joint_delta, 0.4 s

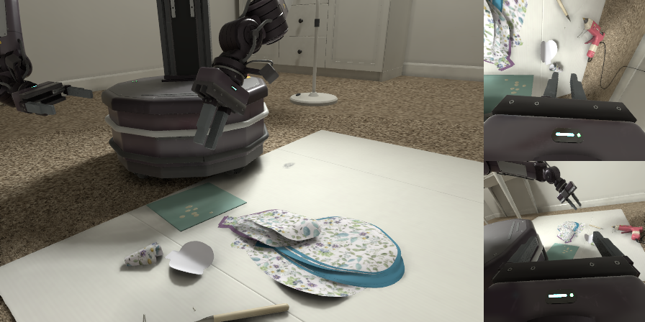R joints -1 52 -65 62 19 71 -137, 300 -249 276, 40 91 -7, 91 -40 -11, 110. L joints 12 17 -27 71 -30 -34 -72, 534 91 242, 42 -35 -84, 64 -54 55, 23. Torso joints 316. Camera 1169 144 449, -93 2 -37, 3 100 -3

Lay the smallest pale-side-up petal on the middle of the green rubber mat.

R496507507512488496492500 L496498508509496492498500 T486
